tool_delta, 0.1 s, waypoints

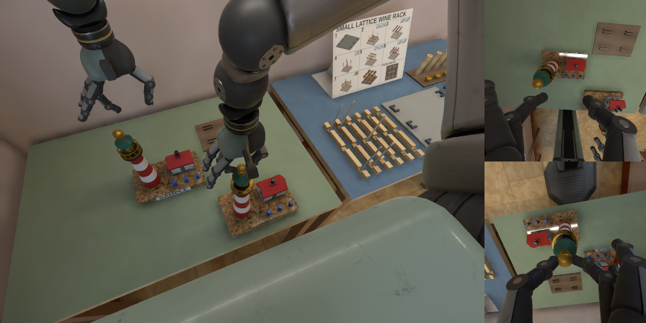R -2 434 263, 0 100 0, -96 0 -29, 17, tips 0 -19 144, 23 78 145, 0 16 146, -23 78 145. L -260 365 397, -1 100 0, 93 1 36, 55, tips 0 37 145, 23 -102 129, 0 -36 147, -23 -103 129. Base. Head -21 57. Camera 1530, 0 84 54, 100 0 0

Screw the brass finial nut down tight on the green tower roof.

R500500500500500500501t500500500i500502500m500501500r500502499 L500500500500500500501t500501500i500500500m500500500r500501501 B500500500
